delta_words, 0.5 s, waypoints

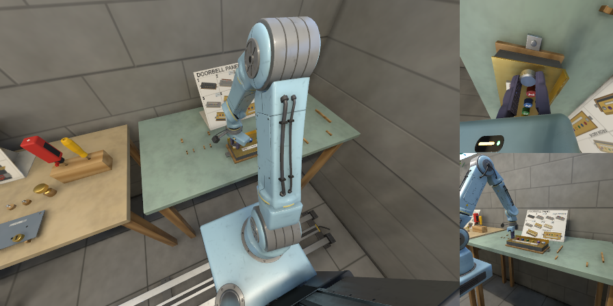R 16 551 484, 0 100 1, -73 -1 68, 24. Base. Camera 615, 0 79 61, 100 0 0

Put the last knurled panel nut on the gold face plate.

R right 12 away 4 cw 62 tipleft 1 close 10 B500500500
